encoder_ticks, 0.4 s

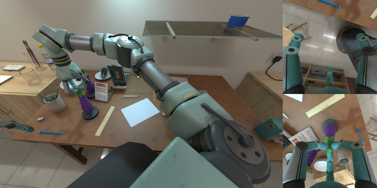R joints 101 14 -91 64 -121 118 120, 601 -78 196, 0 0 -100, 33 94 0, 9, tips 0 -13 132, 12 6 132, -10 6 132. L joints 108 41 -94 104 -114 115 -65, 480 201 210, 0 0 -100, 0 -100 0, 142, tips 0 82 147, 71 -41 147, -71 -41 147. Torso joints 259. Base. Head -41 43. Camera 90 -53 550, 55 -48 -69, -66 -75 0
3198,2203,1009,2777,673,3386,3416,9,0,-13,132,12,6,132,-10,6,132,3273,2514,978,3230,754,3361,1305,142,0,82,147,71,-41,147,-71,-41,147,259,0,0,2048,1579,2538

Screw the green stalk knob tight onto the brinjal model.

3174,2204,1060,2779,607,3431,3748,8,0,-14,132,13,6,132,-11,6,132,3271,2514,979,3232,753,3360,1306,142,0,82,147,71,-41,147,-71,-41,147,260,0,0,2048,1580,2538
